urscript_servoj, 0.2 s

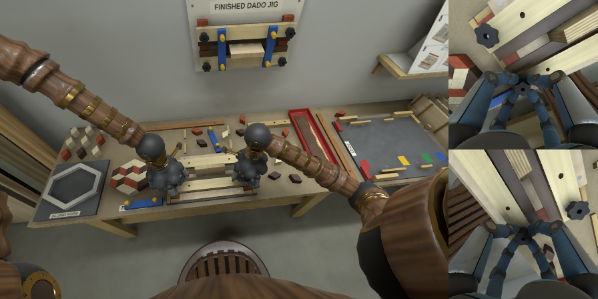R joints 65 43 -103 134 47 -114 141, 437 -153 51, -1 0 -100, 24 -97 0, 32, tips 0 -25 178, 26 0 178, 0 26 178, -25 -1 178. L joints 26 113 -142 134 67 -37 -147, 440 166 52, 0 0 -100, 25 -97 0, 32, tips 0 25 179, 26 0 179, 0 -26 179, -25 0 179. Torso joints 442. Base. Camera 106 -9 785, 55 -7 -83, -13 -99 0
servoj([1.1313, 0.7495, -1.7903, 2.3342, 0.8195, -1.9837, 2.4615]) # right
rq_move(214) # right
set_thumb([0.000, -0.025, 0.178]) # right
set_index([0.026, 0.000, 0.178]) # right
set_middle([0.000, 0.026, 0.178]) # right
set_ring([-0.025, -0.001, 0.178]) # right
servoj([0.4558, 1.9693, -2.4855, 2.3447, 1.1677, -0.6536, -2.5613]) # left
rq_move(214) # left
set_thumb([0.000, 0.025, 0.179]) # left
set_index([0.026, 0.000, 0.179]) # left
set_middle([0.000, -0.026, 0.179]) # left
set_ring([-0.025, 0.000, 0.179]) # left
set_torso([0.442])
set_base([0.000, 0.000, 0.0000])

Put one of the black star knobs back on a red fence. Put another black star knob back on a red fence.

servoj([1.1183, 0.7894, -1.8034, 2.3335, 0.8466, -1.9504, 2.4759]) # right
rq_move(209) # right
set_thumb([0.000, -0.028, 0.178]) # right
set_index([0.028, 0.000, 0.178]) # right
set_middle([0.000, 0.029, 0.178]) # right
set_ring([-0.028, -0.001, 0.178]) # right
servoj([0.4873, 1.9448, -2.4547, 2.3438, 1.1745, -0.6908, -2.5693]) # left
rq_move(209) # left
set_thumb([0.000, 0.028, 0.178]) # left
set_index([0.028, 0.000, 0.178]) # left
set_middle([0.000, -0.028, 0.178]) # left
set_ring([-0.028, 0.000, 0.179]) # left
set_torso([0.441])
set_base([0.000, 0.000, -0.0003])
